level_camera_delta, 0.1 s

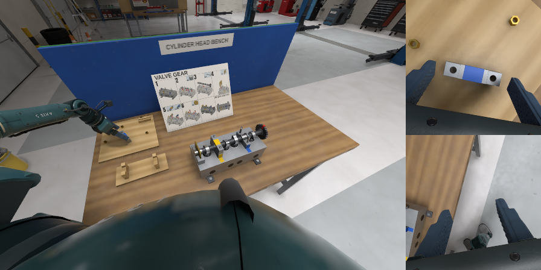R 472 177 190, 20 95 25, 76 1 -65, 58. L -413 502 460, 26 93 28, 73 0 -68, 96. Base. Head 10 49. Camera 566, 0 75 66, 100 0 0

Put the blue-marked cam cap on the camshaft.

R500500500 L501511500
